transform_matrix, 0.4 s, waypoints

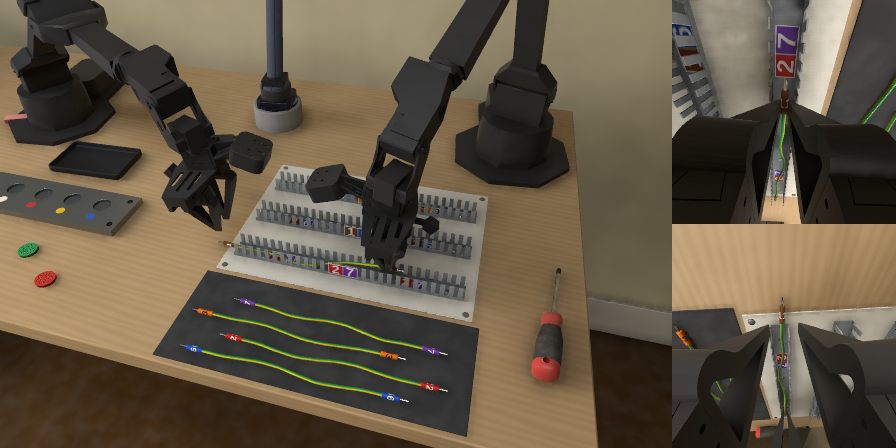R 386 19 54, -2 17 -99, -100 9 3, 26. L 420 269 34, -2 -7 -100, 99 -12 -1, 5. Camera 941 306 566, -74 -15 -66, -18 98 -2
right matrix: -0.096 -0.995 -0.016 0.386 -0.982 0.092 0.166 0.019 -0.163 0.032 -0.986 0.054; gripper: 0.026
left matrix: 0.115 0.993 -0.023 0.420 0.991 -0.117 -0.069 0.269 -0.071 -0.014 -0.997 0.034; gripper: 0.005

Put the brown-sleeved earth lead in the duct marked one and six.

right matrix: -0.100 -0.995 -0.011 0.387 -0.981 0.097 0.170 0.028 -0.168 0.027 -0.985 0.036
left matrix: 0.119 0.993 -0.022 0.420 0.989 -0.120 -0.081 0.269 -0.083 -0.012 -0.996 0.034; gripper: 0.001
